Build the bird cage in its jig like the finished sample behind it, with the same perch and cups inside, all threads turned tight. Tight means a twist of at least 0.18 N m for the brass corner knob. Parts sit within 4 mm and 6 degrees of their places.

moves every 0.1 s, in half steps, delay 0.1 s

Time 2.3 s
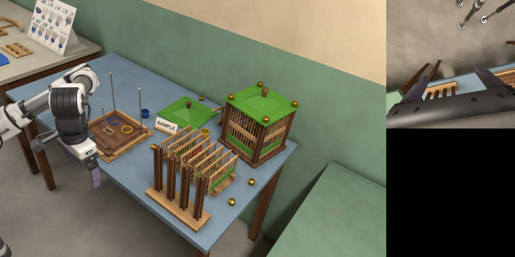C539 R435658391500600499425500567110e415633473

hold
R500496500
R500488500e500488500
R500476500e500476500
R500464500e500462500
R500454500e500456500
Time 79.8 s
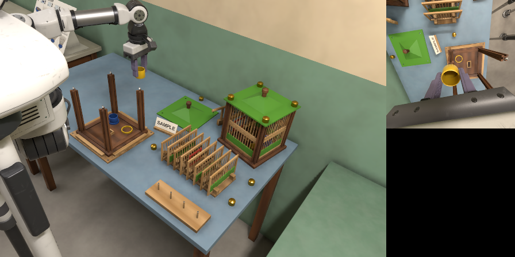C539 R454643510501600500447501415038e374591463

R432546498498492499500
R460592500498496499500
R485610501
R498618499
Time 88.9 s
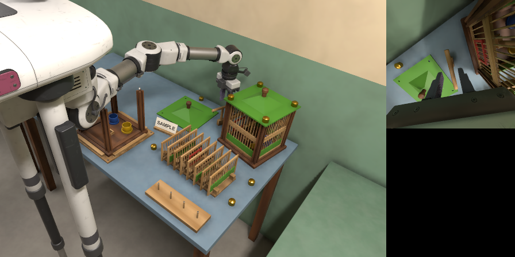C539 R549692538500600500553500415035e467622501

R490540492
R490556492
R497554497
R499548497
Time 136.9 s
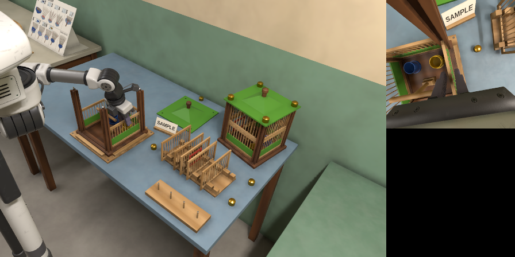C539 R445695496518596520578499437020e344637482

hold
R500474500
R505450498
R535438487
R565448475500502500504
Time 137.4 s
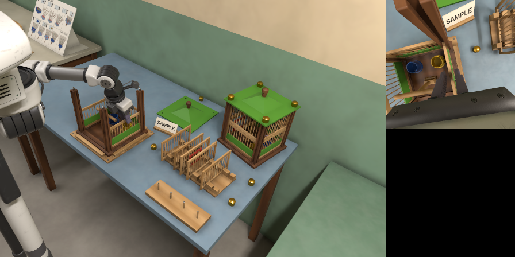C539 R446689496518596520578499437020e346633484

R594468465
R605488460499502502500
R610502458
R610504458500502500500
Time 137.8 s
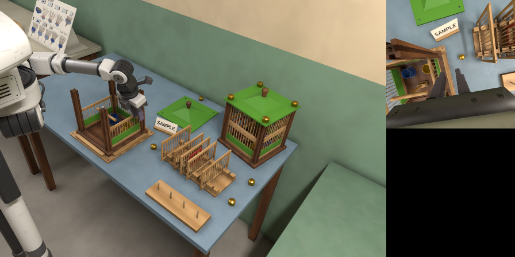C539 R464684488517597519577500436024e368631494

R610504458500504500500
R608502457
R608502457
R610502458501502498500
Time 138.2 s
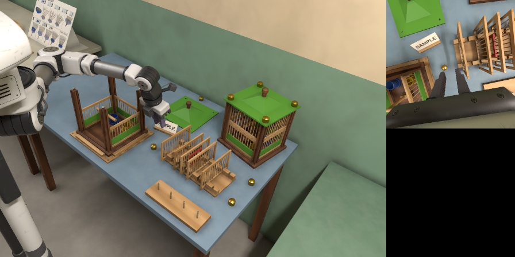C539 R486684480516597519576500435024e393631498

R610502458501504498500
R608504457
R598510460498502499500
R585516467e586516476
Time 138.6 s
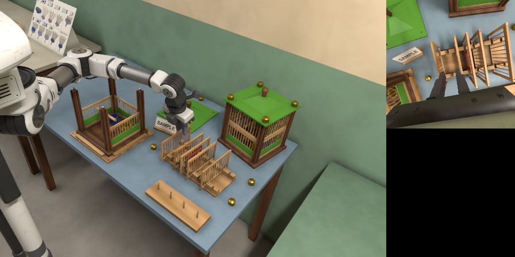C539 R507685471517597519575500433024e416631495

R557524479500502500500
R532528488
R512520496
hold
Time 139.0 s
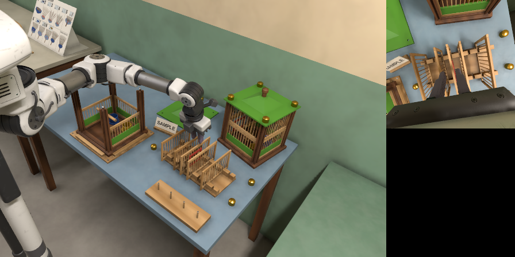C539 R518690467517597518574500433024e425634493

hold
hold
R498516499
R498530499499500497500
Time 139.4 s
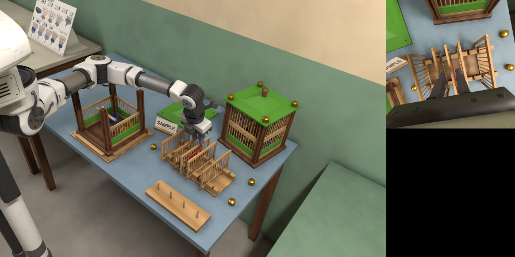C539 R518691467517597518574500433024e425634493

R498542499
R498540499
R500534500
R500524500
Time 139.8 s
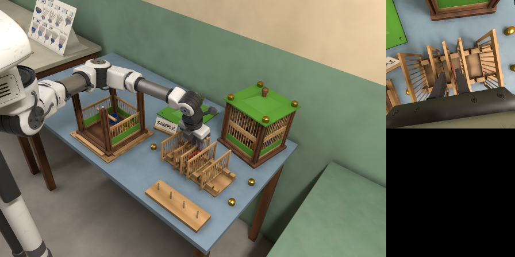C539 R517699467518597518574499433024e424638492

R500512500
hold
R500500500
R500500500500500500476
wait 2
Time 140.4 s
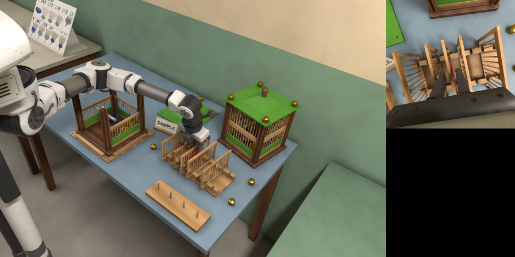C539 R517700467518597518574499433024e423639492

hold
hold
hold
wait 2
R500470500
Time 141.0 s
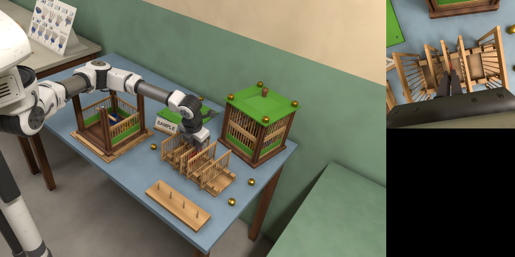C539 R517700467518597518574499433005e423639492

R500438500
R500404500
R500390500
R500380500
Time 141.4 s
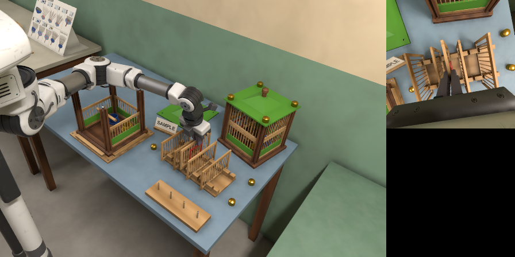C539 R517687467518597518574498433005e424631493

R496378500500504500500
R484380503500514500500
R470384506500526500500
R451394512500538500500e448460513
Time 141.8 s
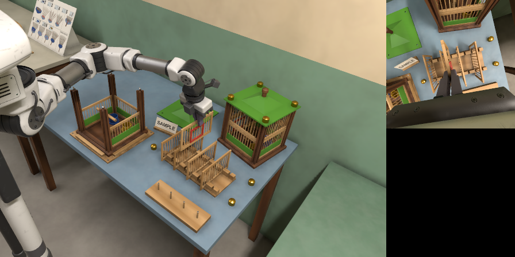C539 R515663467520597517570498428005e421619494

R432406515500544500500e428472516
R415422517500546500500e413488517
R405436520500548500500e403500515
R395452523499548502500e391504511
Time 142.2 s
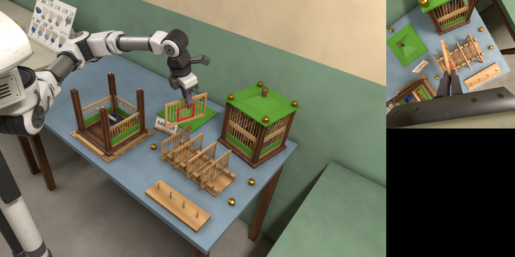C539 R501645470524596511545498411005e405615498

R388466525499548502500e375492503
R384478525500548500500e370498494
R382484524500548500500e374516488
R382490524499548502500e372512478
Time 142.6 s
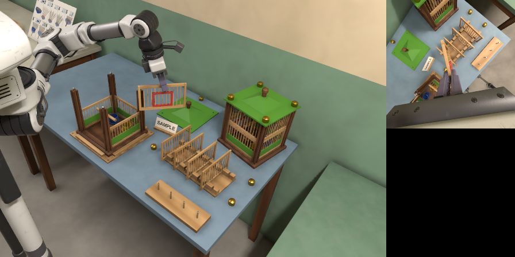C539 R479638475527596503513499401005e380616497

R381494526499548502500e373508468
R380494526499548502500e375500458
R378496525499548502500e380500449
R380496526499548502500e387498443
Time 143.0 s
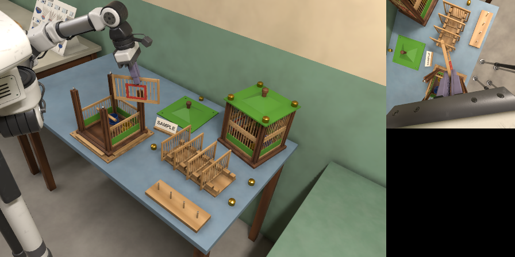C539 R456636480527596494480499402005e355617489

R380494526500548500500e391486432
R380494524500548500500e396472423
R382494524502544501500e407464418
R391498523501534503500e420466421
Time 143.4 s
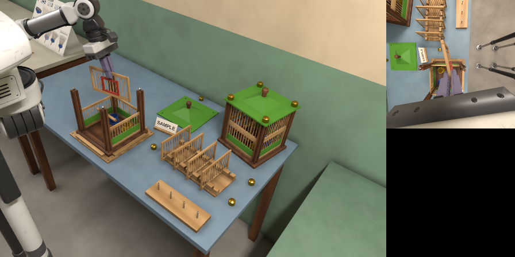C539 R432635485524596486450500414005e334613474

R404508522499524502500e437478429
R432520515499514502500e458498452
R460526509
R485520505
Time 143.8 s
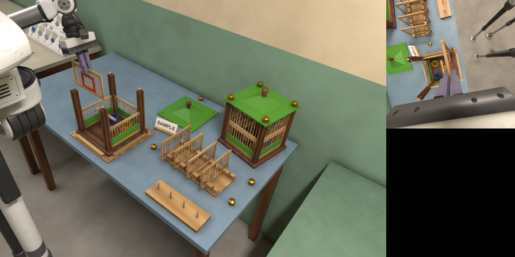C539 R415637489521596483437500422005e324612464

hold
R500500500
hold
hold
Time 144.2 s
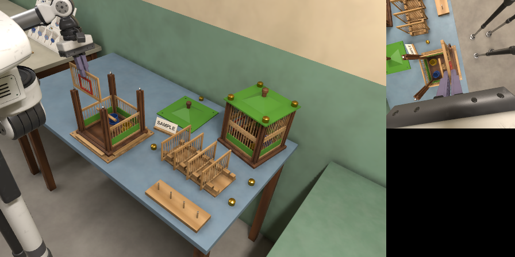C539 R414639489521596483437500422005e324613463

R500514500500502500500
R499526502
R499530502
R500522500
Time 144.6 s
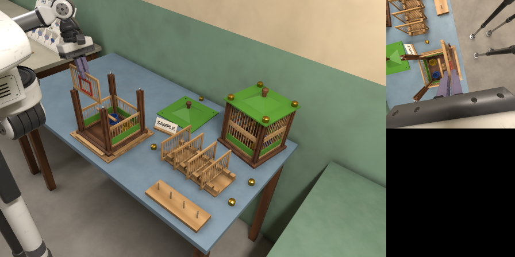C539 R414642489520596483437500423005e323615463

R500516500
R500514500
R500512500
R500510500
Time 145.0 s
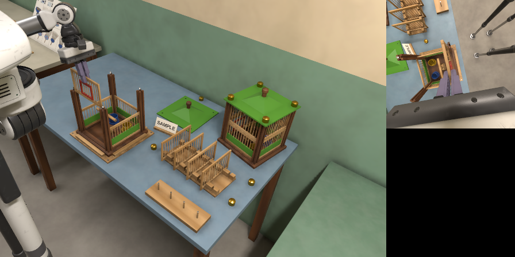C539 R414646489520596483437500423005e323617463

hold
hold
R500500500
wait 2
R500526500
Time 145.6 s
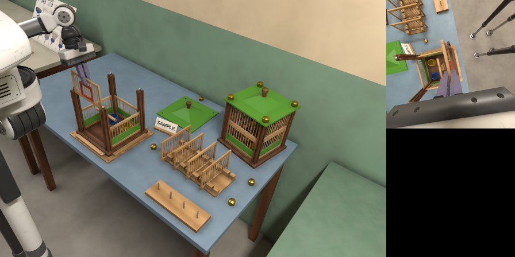C539 R414647489520596483437500423005e323617463

R500554500
R500580500
R499588502
R500594500
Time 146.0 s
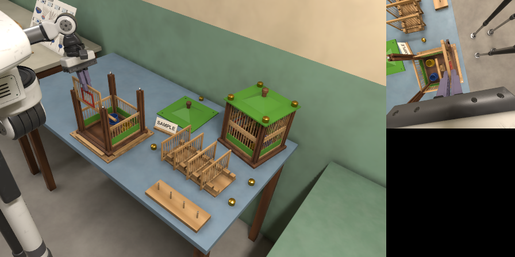C539 R414658489520596483437500422005e322625462

R500594500
R500594500
R498592499500500500500
R498584499
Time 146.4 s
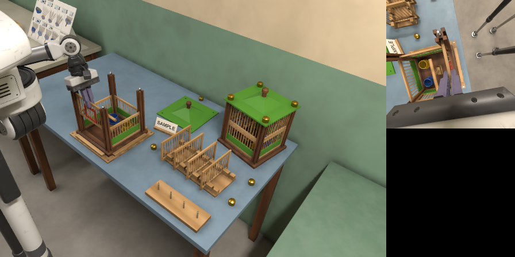C539 R414677489521596483437500422005e321635460

R500574500
R500562500500500500500
R500550500
R498536499
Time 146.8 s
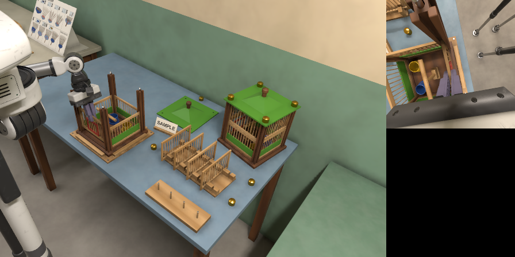C539 R414691489521596483437500423005e321641458

R500524500
hold
hold
R500504500500500500515
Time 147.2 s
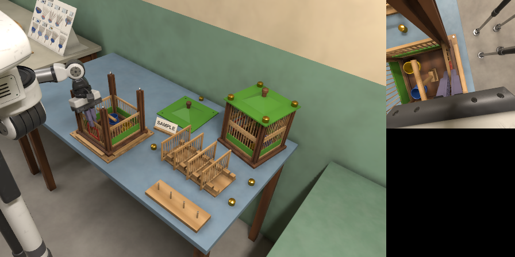C539 R414695489521596483437500423005e321642457

hold
hold
hold
hold
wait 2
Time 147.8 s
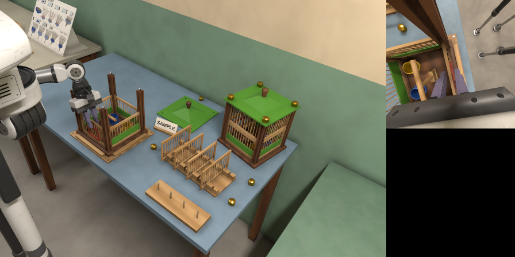C539 R414696489521596483437500423020e321643457

R500498500
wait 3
R500476500
R500450500
R500422500
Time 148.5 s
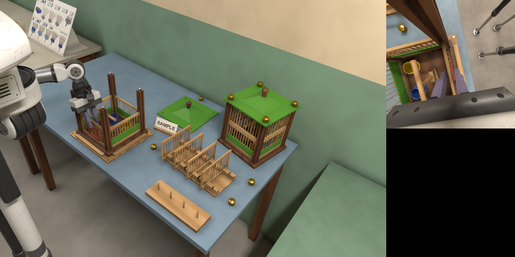C539 R414693489521596483437500423020e321640458

R500406500
R500396500
R500394500
R500398500
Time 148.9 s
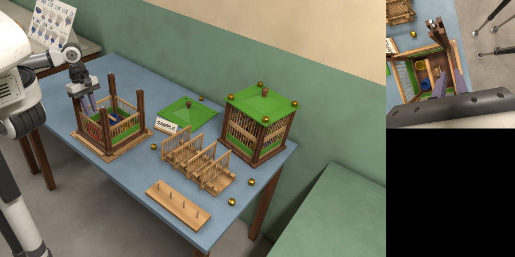C539 R413674489521596483437500423020e321630460

R500404500
R500420500
R502438501
R502464501
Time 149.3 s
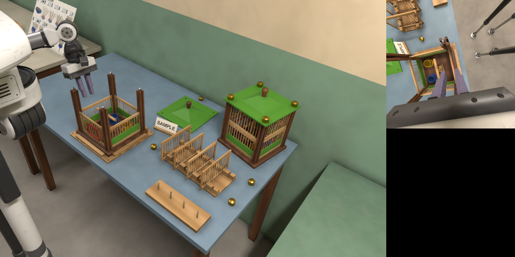C539 R413656489521596483437500423020e322621462

hold
hold
hold
hold
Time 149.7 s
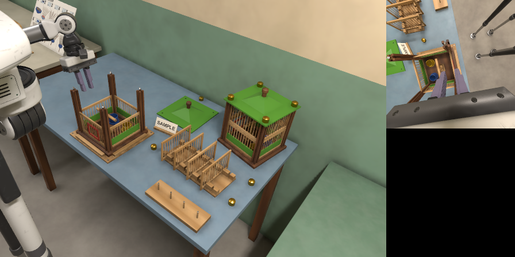C539 R414653489521596483437500423020e322620462

hold
B500504500
B500511500
B500520500
B500527500
R497500501 B500533500
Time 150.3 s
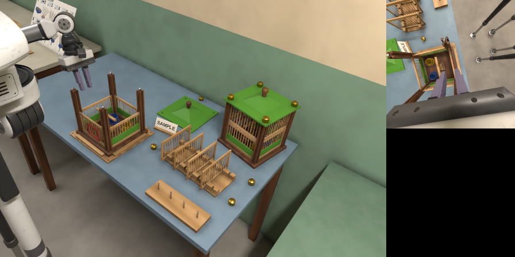C539 R410653492521596483437500423020e317620466

B500538500
B500541500
B500543500
B500542500
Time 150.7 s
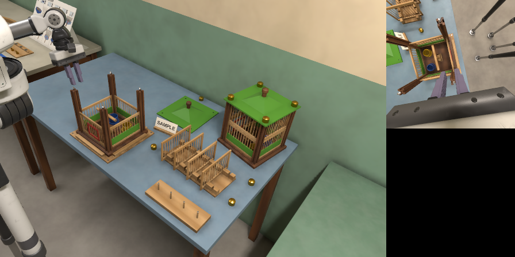C539 R398653502521596483437500423020e305620476

B499539500
B499534500
B500528500
B500521500
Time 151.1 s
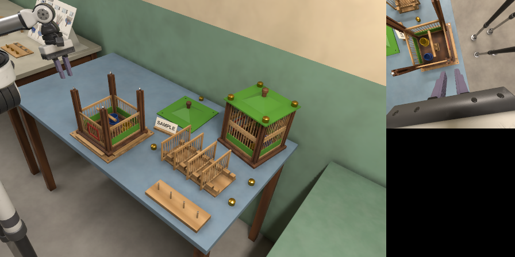C539 R386653511521596483437500423020e294620485

B500514500
hold
hold
hold
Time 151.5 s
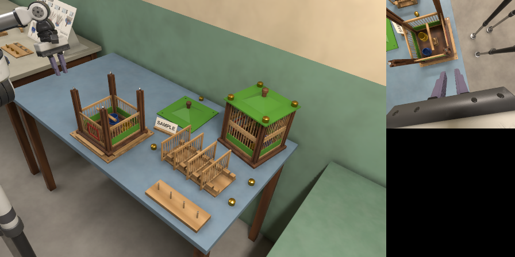C539 R382653515521596483437500423020e291620487

hold
hold
R503498499500500500504
R522490493500502500500
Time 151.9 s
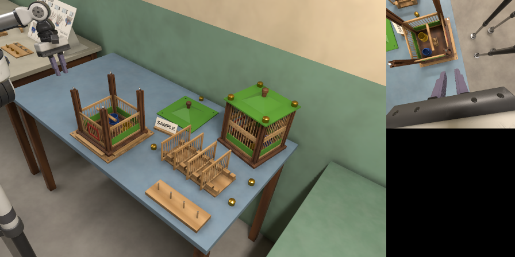C539 R382653514521596483437500423020e291620487

R545484487500506500500
R576496479500518500500
R598516470500530500500
R609530466500540500500
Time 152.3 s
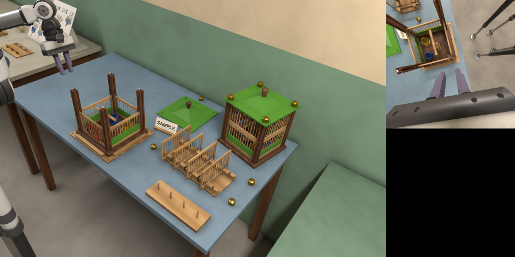C539 R393652511519596481431500428024e300618498

R609534466500546500500
R609536466500550500500
R609536466501552498500
R609536466501552498500
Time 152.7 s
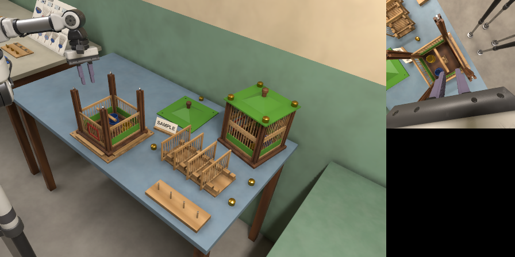C539 R415659504512596476411499454024e322619514

R608534468501550498500
R608534468500550500500
R607534469500550500500
R607536469500550500500
